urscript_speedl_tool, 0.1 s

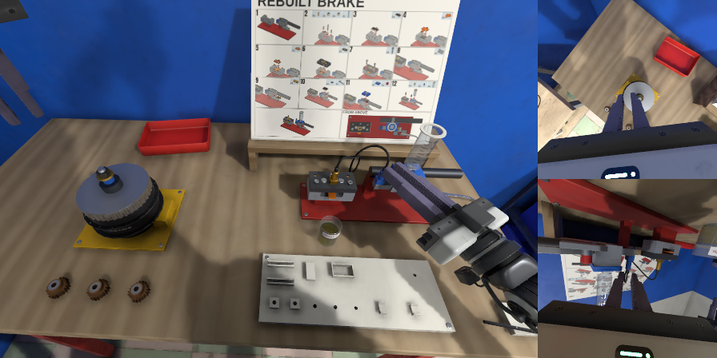R 242 351 333, -46 0 89, -89 0 -46, 17. L -343 194 304, -19 97 18, 70 1 71, 17. Base. Head 0 48. Camera 481, 0 74 67, 100 0 0

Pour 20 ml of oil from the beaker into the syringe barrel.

speedl(in_tool([-0.052, 0.067, -0.111, 0.00, 0.00, 0.00]), a=5) # right
rq_move(222) # right
speedl(in_tool([0.000, 0.000, 0.000, 0.00, 0.00, 0.00]), a=5) # left
rq_move(222) # left
set_base([0.000, 0.000, 0.00])
set_head([0.00, 0.00])
